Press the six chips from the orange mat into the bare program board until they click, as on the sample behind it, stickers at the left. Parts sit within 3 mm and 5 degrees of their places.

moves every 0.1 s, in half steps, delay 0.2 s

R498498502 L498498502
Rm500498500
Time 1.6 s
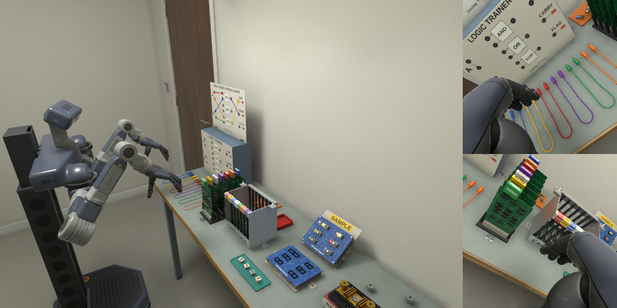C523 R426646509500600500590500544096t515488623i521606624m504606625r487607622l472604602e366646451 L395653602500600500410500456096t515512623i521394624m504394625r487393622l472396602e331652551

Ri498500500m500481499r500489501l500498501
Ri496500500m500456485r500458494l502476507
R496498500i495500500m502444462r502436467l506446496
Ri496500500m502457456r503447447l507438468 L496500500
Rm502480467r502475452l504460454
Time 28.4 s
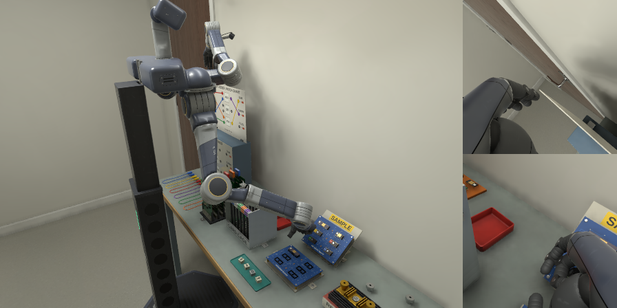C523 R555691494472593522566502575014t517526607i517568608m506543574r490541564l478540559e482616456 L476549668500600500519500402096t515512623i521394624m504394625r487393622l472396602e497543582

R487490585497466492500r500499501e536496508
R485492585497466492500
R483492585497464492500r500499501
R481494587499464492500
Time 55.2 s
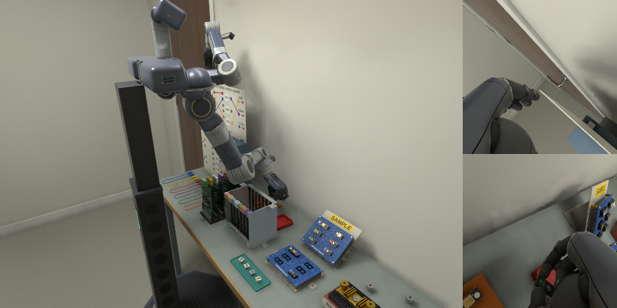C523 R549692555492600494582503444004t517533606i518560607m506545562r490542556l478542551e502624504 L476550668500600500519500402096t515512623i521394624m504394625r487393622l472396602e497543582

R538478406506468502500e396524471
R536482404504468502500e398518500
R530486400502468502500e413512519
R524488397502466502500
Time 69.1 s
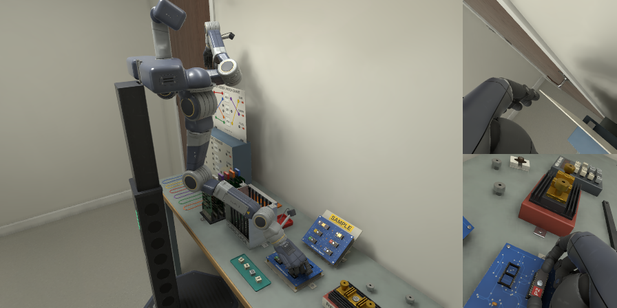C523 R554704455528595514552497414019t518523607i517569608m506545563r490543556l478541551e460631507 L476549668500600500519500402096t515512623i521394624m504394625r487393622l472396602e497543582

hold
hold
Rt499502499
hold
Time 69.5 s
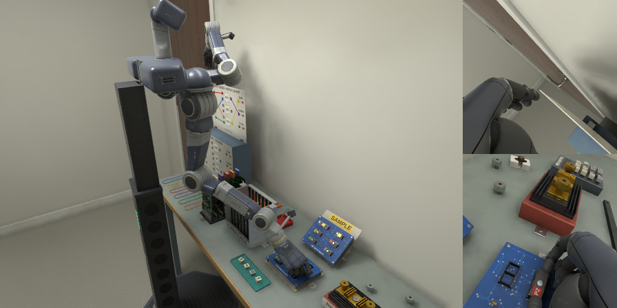C523 R554704455528595514552497414019t518523607i517569608m506545563r490543556l478541551e461631507 L476549668500600500519500402096t515512623i521394624m504394625r487393622l472396602e497543582

Rt499501499i500497499
Rt500500501i500499500
R498498500t500498500i500501500
Rt500497500i500502500
Rt499496500i500504499
R498498500t498494500i499507499m500499503r500499502l500499502
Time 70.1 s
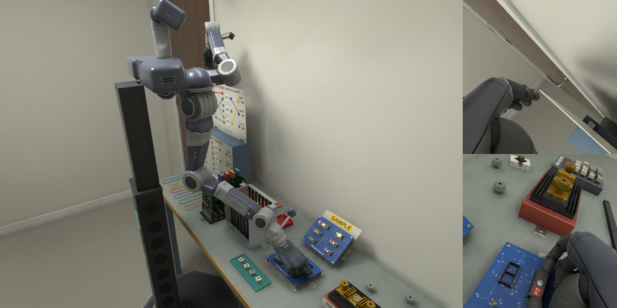C523 R554704455528595514552497414020t518522607i517570608m506545563r490543556l478541551e461632507 L476549668500600500519500402096t515512623i521394624m504394625r487393622l472396602e497543582

Rt499496500m500499506r500500504l500499504
Rt499498500m500500506r500499504l500499503
Ri500501500m500500506r500497504l501499505
Rm500500505r500497504
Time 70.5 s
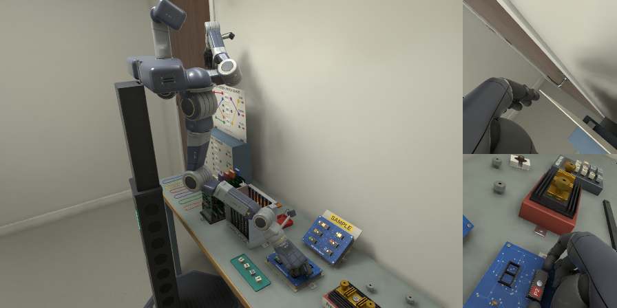C523 R554704455528595514552497414029t516516607i516577607m506544566r490542558l478541553e461631507 L476549668500600500519500402096t515512623i521394624m504394625r487393622l472396602e497543582

Rr500499505l501499504
R498498500m500500502l500500502
R498496500m500500501r500500502
R498492500r500500501l500500501
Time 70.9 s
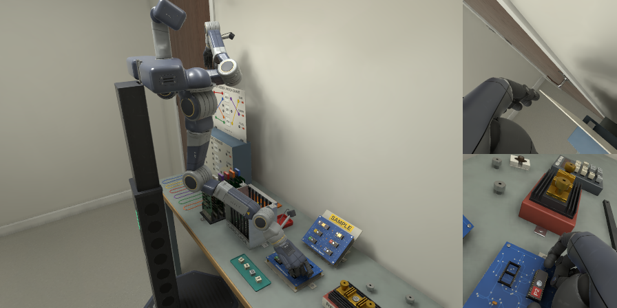C523 R554704455528595514552497414030t516516607i516578607m506544573r490540563l479539558e461631507 L476549668500600500519500402096t515512623i521394624m504394625r487393622l472396602e497543582

R500482502500494500500
R501470508500488500500
R505464514500480502500
R507468520500472504500
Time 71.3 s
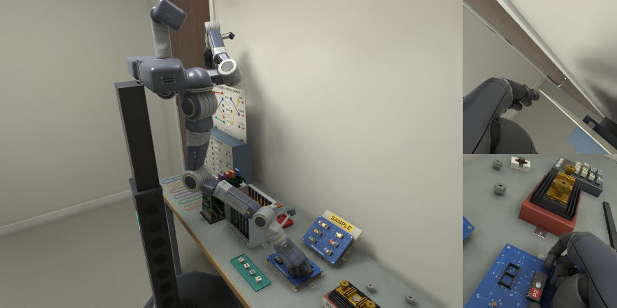C523 R554702456528595514553497415030t516516607i516578607m506544574r490540566l479539560e460631507 L476549668500600500519500402096t515512623i521394624m504394625r487393622l472396602e497543582

R510474525500466502500
R510480529500464502500
R510482531498462502500
R508484533498462502500
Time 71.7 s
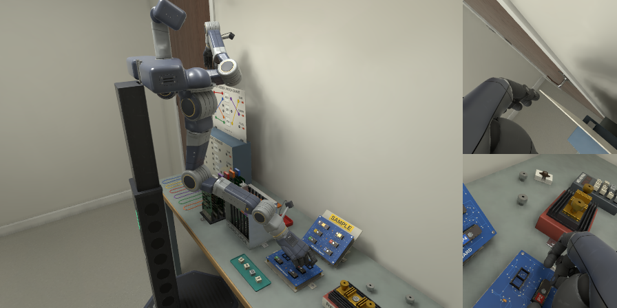C523 R556696460523596519569498428030t516516607i516578607m506544574r490540566l479539560e460631507 L476549668500600500519500402096t515512623i521394624m504394625r487393622l472396602e497543582

R508486535498464502500
R508490535498464502500
R506490534498462502500
R504490536498462502500
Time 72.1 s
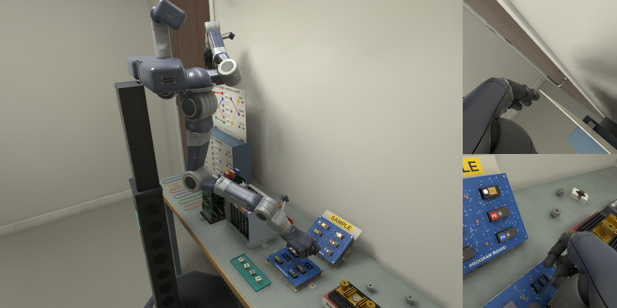C523 R558693467516596523585498447030t516516607i516578607m506544574r490540566l479539560e461632506 L476549668500600500519500402096t515512623i521394624m504394625r487393622l472396602e497543582

R506492538498464500500
R504494538498464500500
R501494540498464502500
R503492540498464502500
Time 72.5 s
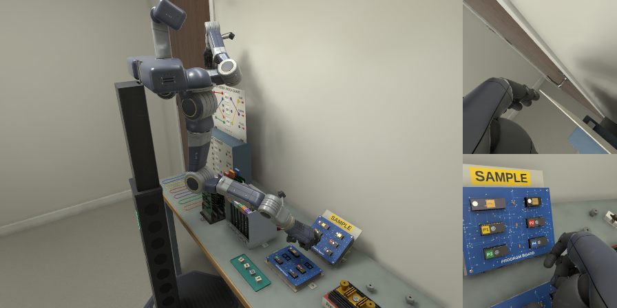C523 R560691476507597524597499477030t516516607i516578607m506544574r490540566l479539560e463632504 L476549668500600500519500402096t515512623i521394624m504394625r487393622l472396602e497543582

R503492540498464500500
R499494542498464500500
R499496542498464500500
R499496542498462500500
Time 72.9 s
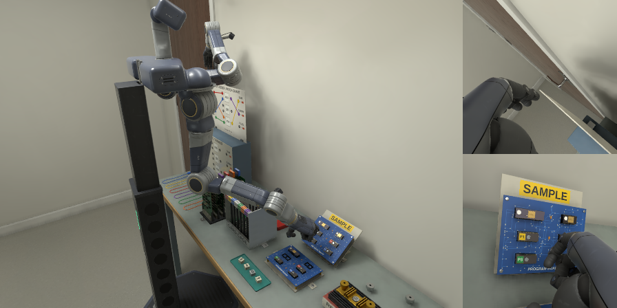C523 R560689485499597523600499505030t516516607i516578607m506544574r490540566l479539560e466632502 L476549668500600500519500402096t515512623i521394624m504394625r487393622l472396602e497543582

R497496544498462500500
R497494544496464498500
R497496544496464498500
R495496544498464500500
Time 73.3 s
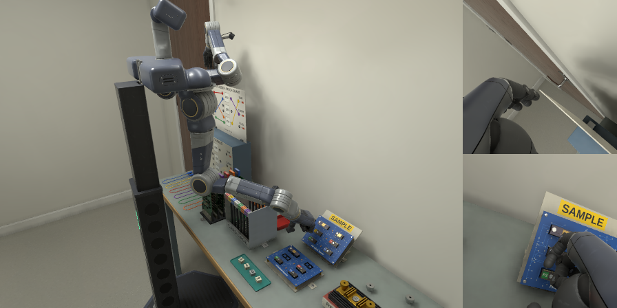C523 R560689494493598520594500533030t516516607i516578607m506544574r490540566l479539560e469632500 L476549668500600500519500402096t515512623i521394624m504394625r487393622l472396602e497543582

R495496546498464498500
R493498546498464498500
R493498546498464498500
R491498548498464498500
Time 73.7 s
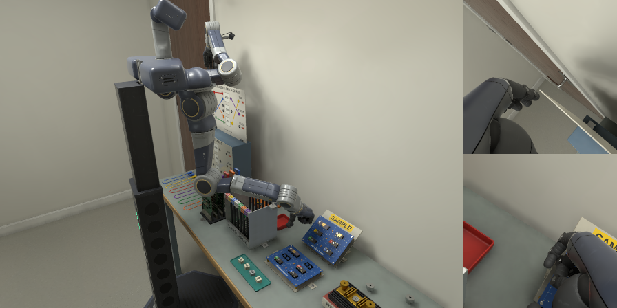C523 R559688504490598515581500558030t516516607i516578607m506544574r490540566l479539560e472632499 L476549668500600500519500402096t515512623i521394624m504394625r487393622l472396602e497543582

R489498545498464496500
R489498545498464496500
R489500547498464498500
R489500547498464496500
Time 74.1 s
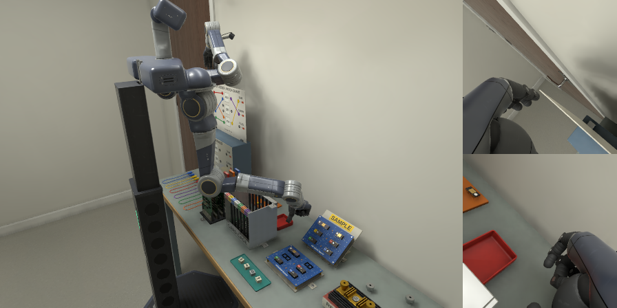C523 R558688514488599510562500579030t516516607i516578607m506544574r490540566l479539560e475632497 L476549668500600500519500402096t515512623i521394624m504394625r487393622l472396602e497543582

R485500547500464496500
R485500547500464496500
R485500545498464496500
R483502545500464496500e523496489
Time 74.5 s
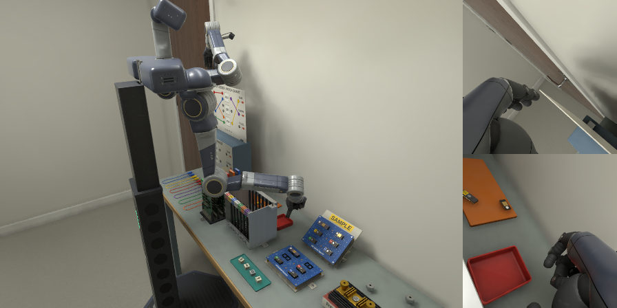C523 R555688525488599505537499593030t516516607i516578607m506544574r490540566l479539560e479631496 L476549668500600500519500402096t515512623i521394624m504394625r487393622l472396602e497543582

R481500547500464496500
R479502545500464496500
R479502547502464494500
R479504547502464494500
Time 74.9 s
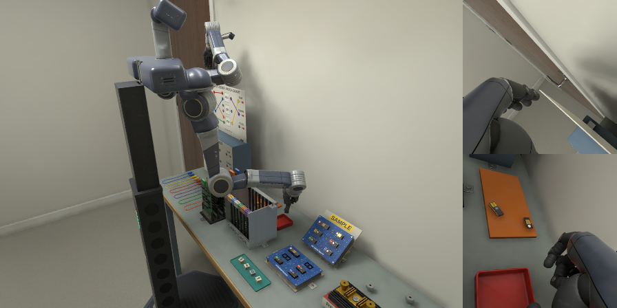C523 R552689535490600501510499600030t516516607i516578607m506544574r490540566l479539560e483631495 L476550668500600500519500402096t515512623i521394624m504394625r487393622l472396602e497543582

R479504545500464496500
R477504545502464496500
R475504545502464494500
R471506544502464494500
